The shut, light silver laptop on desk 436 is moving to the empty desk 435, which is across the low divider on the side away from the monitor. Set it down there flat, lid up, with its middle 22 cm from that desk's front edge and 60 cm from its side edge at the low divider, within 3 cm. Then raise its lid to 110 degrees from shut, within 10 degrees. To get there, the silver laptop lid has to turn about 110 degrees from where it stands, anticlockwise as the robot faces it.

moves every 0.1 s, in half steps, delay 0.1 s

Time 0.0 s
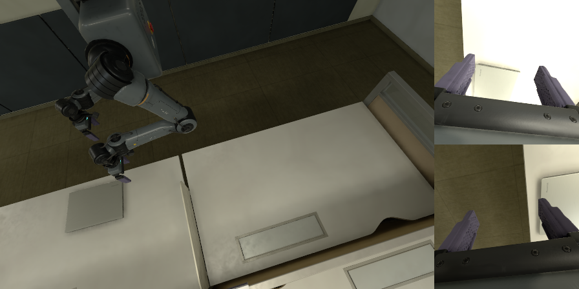C562 R306719391500600500527500404094e360680462 L361723332500600500527500404094e441674373

hold
B500500502
B499499507
B499499513
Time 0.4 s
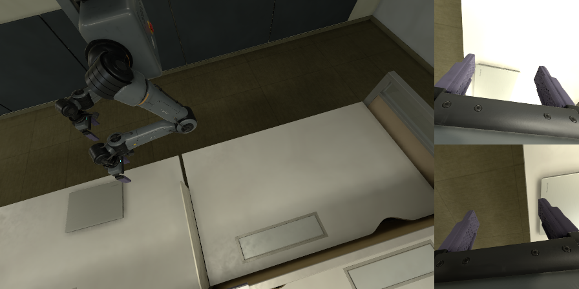C562 R306719391500600500527500404094e360680462 L361723332500600500527500404094e442674373

B499499520
B498498527
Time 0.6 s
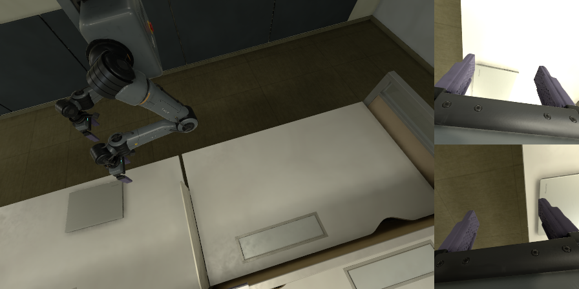C562 R307719390500600500529500404094e359680462 L363723332500600500529500404094e443674374

B497497534
B497496540
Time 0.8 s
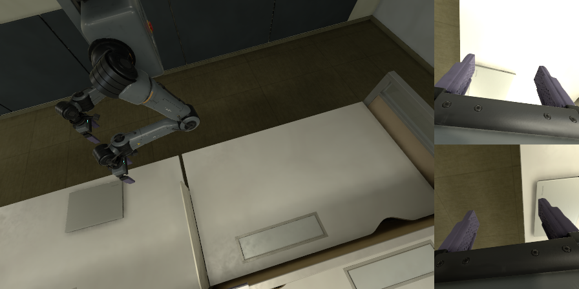C562 R308719386500600500533500405094e358680460 L367723331500600500533500405094e445674376

B497496546
B496496551
